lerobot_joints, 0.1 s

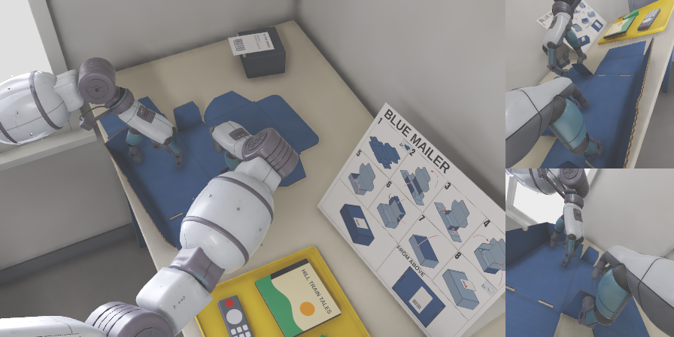R joints 56 12 -36 61 78 -69 -64, 792 37 67, 4 25 -97, 16 95 25, 28, tips 24 24 134, 25 90 135, 8 54 93. L joints 33 27 -22 94 50 -71 -26, 685 176 22, 0 0 -100, -68 73 0, 55, tips 21 -6 153, 21 -108 154, 9 -54 83. Torso joints 554. Base. Camera 300 -715 1141, 38 50 -77, 80 -61 0
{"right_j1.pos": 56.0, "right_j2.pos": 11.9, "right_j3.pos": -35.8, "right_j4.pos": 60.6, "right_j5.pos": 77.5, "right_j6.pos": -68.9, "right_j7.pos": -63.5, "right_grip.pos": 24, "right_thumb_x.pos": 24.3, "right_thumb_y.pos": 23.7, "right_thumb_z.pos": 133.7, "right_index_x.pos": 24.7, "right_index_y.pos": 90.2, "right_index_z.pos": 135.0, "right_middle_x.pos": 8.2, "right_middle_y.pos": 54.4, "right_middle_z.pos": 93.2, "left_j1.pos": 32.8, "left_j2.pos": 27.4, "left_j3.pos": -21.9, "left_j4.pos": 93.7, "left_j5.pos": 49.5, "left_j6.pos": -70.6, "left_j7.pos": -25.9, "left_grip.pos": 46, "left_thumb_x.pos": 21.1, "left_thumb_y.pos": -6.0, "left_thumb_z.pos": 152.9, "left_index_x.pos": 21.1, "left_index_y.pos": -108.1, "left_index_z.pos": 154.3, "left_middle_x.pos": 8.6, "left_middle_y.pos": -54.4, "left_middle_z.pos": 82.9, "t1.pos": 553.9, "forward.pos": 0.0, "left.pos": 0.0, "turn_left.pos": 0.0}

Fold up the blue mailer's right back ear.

{"right_j1.pos": 57.1, "right_j2.pos": 11.8, "right_j3.pos": -36.4, "right_j4.pos": 59.5, "right_j5.pos": 76.7, "right_j6.pos": -69.4, "right_j7.pos": -63.2, "right_grip.pos": 22, "right_thumb_x.pos": 24.4, "right_thumb_y.pos": 23.7, "right_thumb_z.pos": 133.5, "right_index_x.pos": 25.7, "right_index_y.pos": 85.2, "right_index_z.pos": 135.0, "right_middle_x.pos": 8.2, "right_middle_y.pos": 54.4, "right_middle_z.pos": 93.5, "left_j1.pos": 32.2, "left_j2.pos": 27.2, "left_j3.pos": -21.9, "left_j4.pos": 92.7, "left_j5.pos": 49.7, "left_j6.pos": -69.2, "left_j7.pos": -27.0, "left_grip.pos": 33, "left_thumb_x.pos": 21.0, "left_thumb_y.pos": -10.0, "left_thumb_z.pos": 153.6, "left_index_x.pos": 21.1, "left_index_y.pos": -106.1, "left_index_z.pos": 154.3, "left_middle_x.pos": 8.6, "left_middle_y.pos": -54.2, "left_middle_z.pos": 85.4, "t1.pos": 552.5, "forward.pos": 0.0, "left.pos": -0.1, "turn_left.pos": 0.0}
